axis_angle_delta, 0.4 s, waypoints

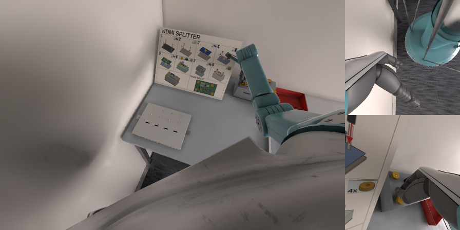R 432 -612 949, 0 0 -100, 3 -100 0, 0, tips 27 49 118, 18 49 122, 6 45 62. L -22 256 644, -71 0 -70, -70 3 71, 96, tips 15 12 123, 21 -106 124, 4 -106 125. Base. Head -26 57. Camera 95 -31 1479, 49 -23 -84, -43 -90 0

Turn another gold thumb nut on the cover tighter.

right position: -0.1 0.1 0.0; rotation: 0.82 -0.06 0.56 0.4; thumb: -1.2 -1.0 0.6; index: -0.2 1.0 0.3; middle: 0.0 -0.2 1.2
left position: 0.0 0.0 0.0; rotation: 0.65 0.75 -0.06 0.3
base: 0.0 0.0 0.0
head: 0.1 0.0
